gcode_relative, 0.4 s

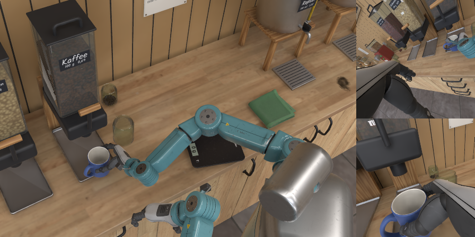R 706 -178 99, 80 18 -56, 22 -98 0, 70, tips 15 5 125, 20 90 126, 4 91 125. L 426 119 337, 0 0 -100, -100 0 0, 96, tips 15 12 123, 21 -106 124, 4 -106 125. Camera 355 661 1541, 6 -61 -79, -97 -22 9

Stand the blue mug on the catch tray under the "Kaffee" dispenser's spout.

T1 G91 G1 X53.7 Y-48.1 Z-7.5 A-0.1 B-0.2 C-4.8 S55.4
